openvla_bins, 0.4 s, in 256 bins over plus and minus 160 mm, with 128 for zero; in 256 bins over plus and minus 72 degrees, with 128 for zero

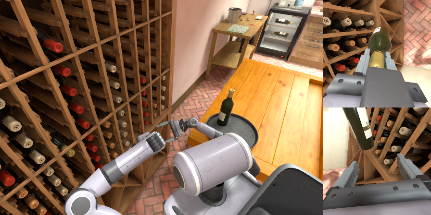R -2 161 1124, -93 32 -18, -36 -90 26, 94. L -94 182 858, -34 28 90, 45 89 -11, 36. Camera 1781, 0 -75 -66

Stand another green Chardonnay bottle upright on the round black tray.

97 136 128 131 124 124 254 144 117 197 121 136 128 48
